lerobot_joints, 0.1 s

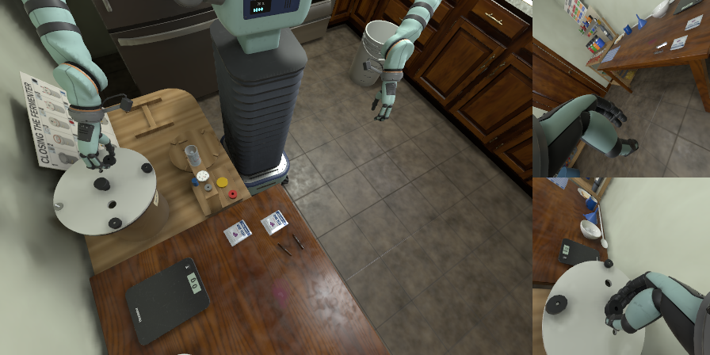R joints 8 120 -41 111 72 -34 86, 356 -571 299, -1 1 -100, 81 -58 -1, 21, tips 12 20 105, 18 54 105, 3 53 105. L joints 63 86 -89 125 49 -44 79, 411 288 222, 0 0 -100, -97 26 0, 32, tips 13 -17 104, 17 -61 105, 3 -62 105. Torso joints 355. Base. Camera 788 -346 868, -38 23 -90, 38 92 7
{"right_j1.pos": 7.7, "right_j2.pos": 119.9, "right_j3.pos": -41.0, "right_j4.pos": 111.0, "right_j5.pos": 72.0, "right_j6.pos": -33.6, "right_j7.pos": 85.7, "right_grip.pos": 25, "right_thumb_x.pos": 12.2, "right_thumb_y.pos": 20.2, "right_thumb_z.pos": 104.6, "right_index_x.pos": 18.1, "right_index_y.pos": 54.1, "right_index_z.pos": 105.2, "right_middle_x.pos": 3.4, "right_middle_y.pos": 52.6, "right_middle_z.pos": 105.1, "left_j1.pos": 63.3, "left_j2.pos": 86.4, "left_j3.pos": -88.8, "left_j4.pos": 125.2, "left_j5.pos": 48.9, "left_j6.pos": -44.1, "left_j7.pos": 78.6, "left_grip.pos": 40, "left_thumb_x.pos": 12.5, "left_thumb_y.pos": -16.7, "left_thumb_z.pos": 104.4, "left_index_x.pos": 17.5, "left_index_y.pos": -61.4, "left_index_z.pos": 105.1, "left_middle_x.pos": 3.3, "left_middle_y.pos": -62.1, "left_middle_z.pos": 105.4, "t1.pos": 355.1, "forward.pos": 0.0, "left.pos": 0.0, "turn_left.pos": 0.0}

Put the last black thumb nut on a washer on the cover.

{"right_j1.pos": 7.4, "right_j2.pos": 113.9, "right_j3.pos": -38.6, "right_j4.pos": 98.5, "right_j5.pos": 83.1, "right_j6.pos": -34.5, "right_j7.pos": 69.5, "right_grip.pos": 7, "right_thumb_x.pos": 13.7, "right_thumb_y.pos": 32.7, "right_thumb_z.pos": 101.5, "right_index_x.pos": 17.6, "right_index_y.pos": 47.1, "right_index_z.pos": 103.2, "right_middle_x.pos": 3.2, "right_middle_y.pos": 49.5, "right_middle_z.pos": 104.1, "left_j1.pos": 63.3, "left_j2.pos": 86.4, "left_j3.pos": -88.8, "left_j4.pos": 125.3, "left_j5.pos": 48.9, "left_j6.pos": -44.2, "left_j7.pos": 78.6, "left_grip.pos": 41, "left_thumb_x.pos": 12.5, "left_thumb_y.pos": -16.4, "left_thumb_z.pos": 103.7, "left_index_x.pos": 17.4, "left_index_y.pos": -61.3, "left_index_z.pos": 105.0, "left_middle_x.pos": 3.3, "left_middle_y.pos": -62.3, "left_middle_z.pos": 105.4, "t1.pos": 355.1, "forward.pos": -0.1, "left.pos": -0.1, "turn_left.pos": 0.0}
